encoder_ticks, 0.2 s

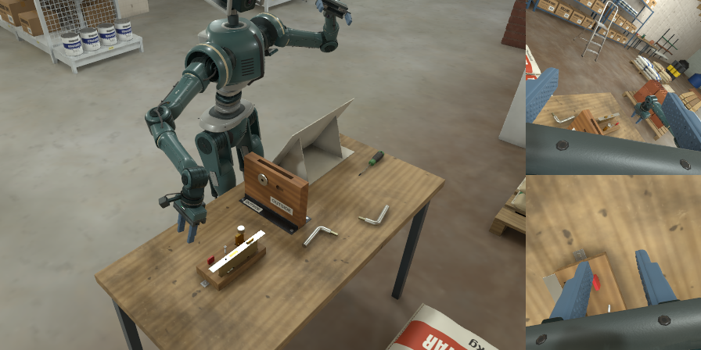R joints 15 78 -14 60 -115 87 84, 318 -723 176, -13 -20 -97, -94 33 6, 47. L joints 64 49 -13 126 -87 60 37, 404 123 634, 52 -85 -7, -76 -50 41, 110. Torso joints 497. Base. Camera 1020 -1424 1131, -41 68 -60, 86 52 0
2218,2932,1883,2731,743,3033,3002,47,2778,2610,1896,3485,1055,2736,2470,110,497,0,0,2048

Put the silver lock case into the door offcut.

2291,2875,1880,2734,665,3075,3001,47,2780,2609,1896,3484,1055,2737,2470,110,496,0,0,2048
